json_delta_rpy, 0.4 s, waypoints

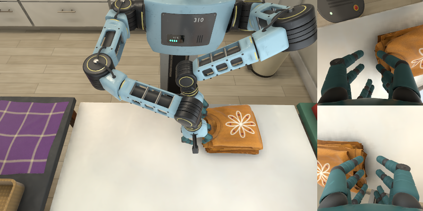R 467 42 63, -8 27 -96, -1 -96 -27, 28, tips 19 -22 131, 19 22 131, -19 22 131, -19 -22 131. L 368 40 63, 10 26 -96, 24 93 27, 28, tips 18 22 131, 19 -22 131, -19 -22 131, -19 22 131. Base. Camera 770 -92 749, -54 -2 -84, -2 100 -1

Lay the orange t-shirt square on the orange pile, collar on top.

{"right": {"position": {"x": 0.2, "y": -23.9, "z": 22.4}, "rotation": {"roll": -1.1, "pitch": 0.1, "yaw": 0.0}, "grip": 0.34, "thumb": {"thumb_x": 0.0, "thumb_y": -5.5, "thumb_z": 0.0}, "index": {"index_x": 0.0, "index_y": 6.8, "index_z": 0.0}, "middle": {"middle_x": 0.0, "middle_y": 6.0, "middle_z": 0.0}, "ring": {"ring_x": 0.0, "ring_y": -5.7, "ring_z": 0.0}}, "left": {"position": {"x": -2.5, "y": -22.4, "z": 23.3}, "rotation": {"roll": -1.0, "pitch": 0.2, "yaw": -0.5}, "grip": 0.34, "thumb": {"thumb_x": 0.0, "thumb_y": 5.9, "thumb_z": 0.0}, "index": {"index_x": 0.0, "index_y": -6.5, "index_z": 0.0}, "middle": {"middle_x": 0.0, "middle_y": -5.7, "middle_z": 0.0}, "ring": {"ring_x": 0.0, "ring_y": 5.4, "ring_z": 0.0}}, "base": {"forward": 0.0, "left": -0.2, "turn_left": 0.0}}
